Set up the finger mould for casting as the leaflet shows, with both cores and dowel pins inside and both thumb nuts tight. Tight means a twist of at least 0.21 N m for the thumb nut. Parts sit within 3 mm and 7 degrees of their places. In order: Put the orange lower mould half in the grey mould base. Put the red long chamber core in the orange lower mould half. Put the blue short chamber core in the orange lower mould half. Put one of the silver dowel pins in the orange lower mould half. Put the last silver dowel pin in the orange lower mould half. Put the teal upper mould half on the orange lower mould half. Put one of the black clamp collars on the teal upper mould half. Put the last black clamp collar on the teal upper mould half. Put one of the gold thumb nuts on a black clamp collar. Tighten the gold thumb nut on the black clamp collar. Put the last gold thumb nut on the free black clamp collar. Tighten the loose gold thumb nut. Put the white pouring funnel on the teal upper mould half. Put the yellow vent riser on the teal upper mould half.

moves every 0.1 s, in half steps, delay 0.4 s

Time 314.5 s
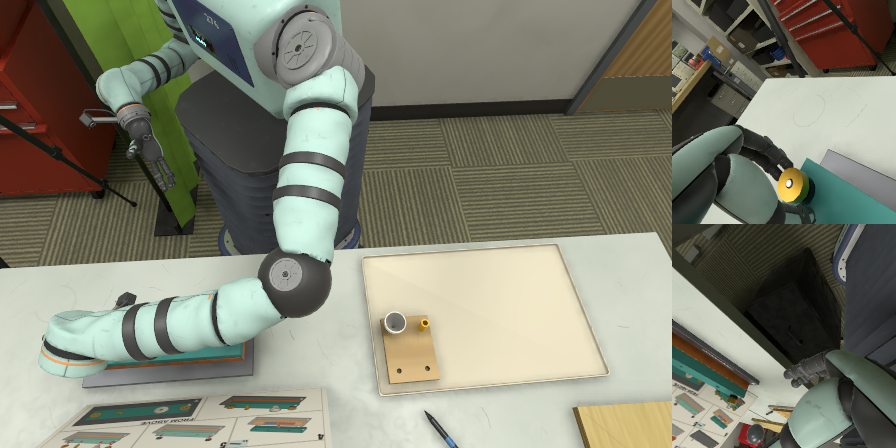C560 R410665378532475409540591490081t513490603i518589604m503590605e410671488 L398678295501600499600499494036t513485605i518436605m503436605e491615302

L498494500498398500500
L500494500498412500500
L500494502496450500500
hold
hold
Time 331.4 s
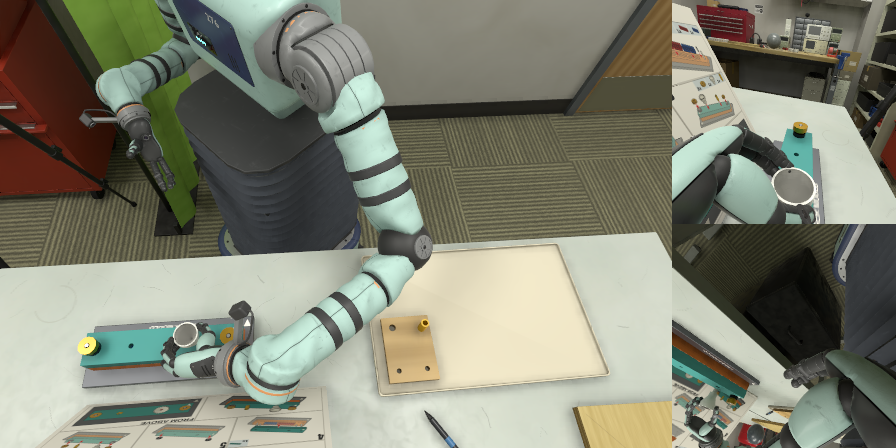C560 R410665378532476409540591490081t513490603i518589604m503590605e410671488 L441670298457562566583498556033t513485604i518438605m503439605e532651332

L496502498
L500502502502500496500
hold
L498498502t500492499
L496498500
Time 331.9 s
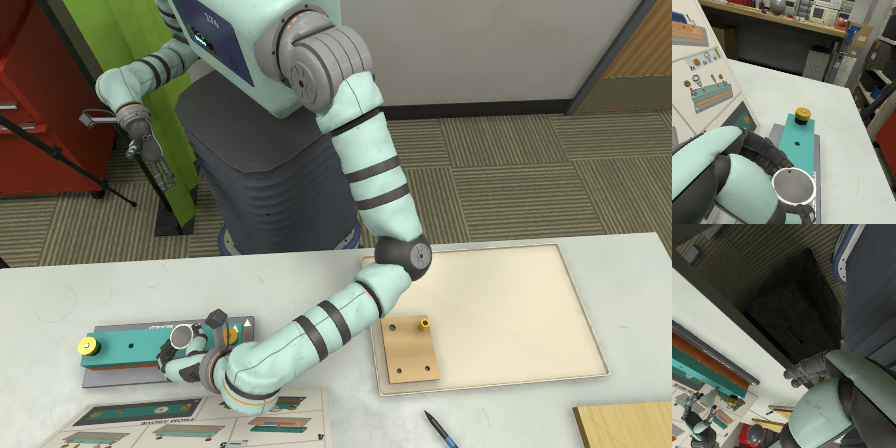C560 R410665378532476409540591490081t513490603i518589604m503590605e410671488 L440671297468561572581479555033t513485604i518438605m503439605e529646325

L498498500498500502500
L502498502493498510500
L508496506487498517500
L509498511487500517500
L508500508489502517500
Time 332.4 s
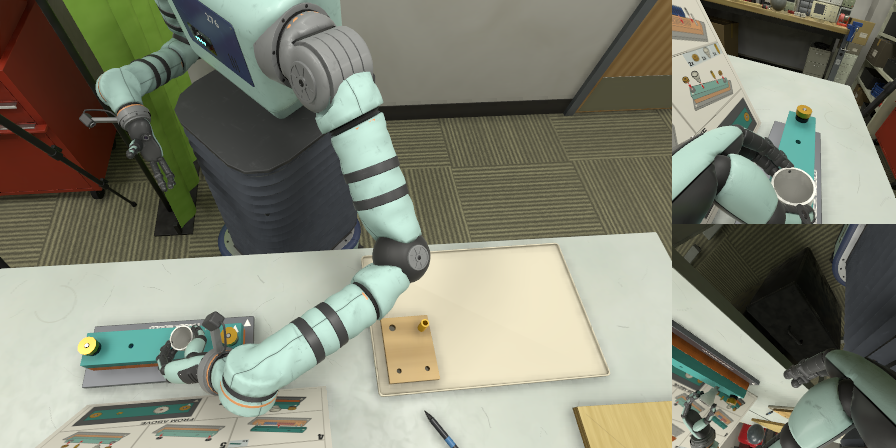C560 R410665378532476409540591490081t513490603i518589604m503590605e410671488 L439672297468561572581478555033t513485604i518438605m503439605e528646325

L506502506491500514500
L506504506494500508500
L502504504496500504500
L500504502
L500502502
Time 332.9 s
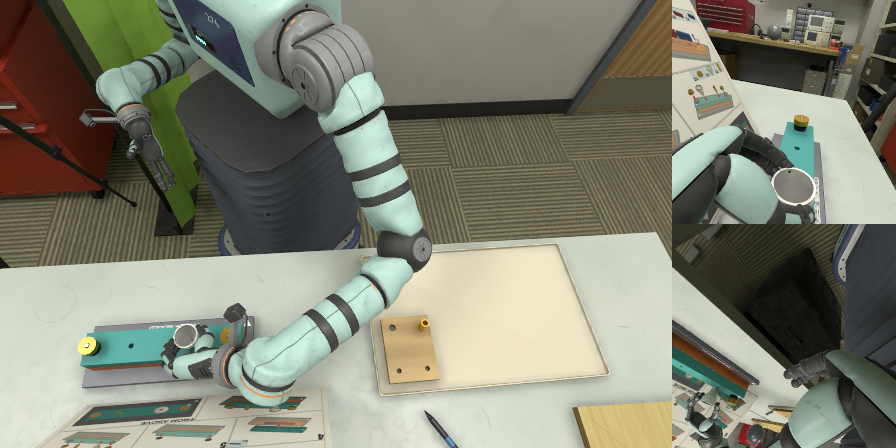C560 R410665378532476409540591490081t513490603i518589604m503590605e410671488 L441673298458563566583496556033t513485604i517439605m503440605e531652332

hold
Lt499492499m501502500
hold
Lt499494499i500504499m500501500
Lt500498500i500501500
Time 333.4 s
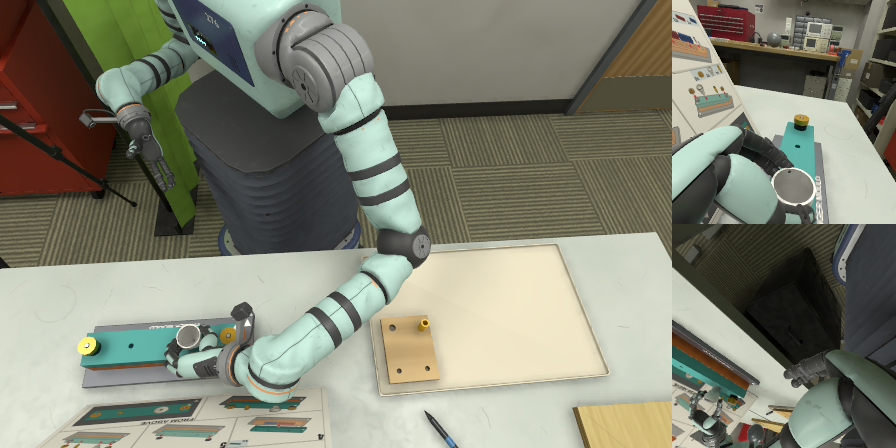C560 R410665378532476409540591490081t513490603i518589604m503590605e410671488 L441674298457563565583499556033t513485604i517439605m503440605e531653334

Lt501500500i500499500m499500500
Lt501501500i500499500m500499500
Lt501502500i500498500m500497500
Lt500502500i500497500m500497500
Lt500506500i500494500m500493500
